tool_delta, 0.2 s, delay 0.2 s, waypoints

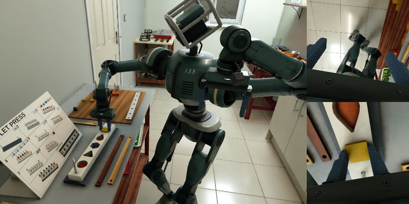R -247 681 970, 1 100 0, -98 1 20, 37. L 213 316 564, 0 100 0, -96 0 29, 110. Base. Camera 740, 1 47 88, 100 -3 0

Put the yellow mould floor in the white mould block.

R500500499500501500510 L500500499499500501500 B500500500
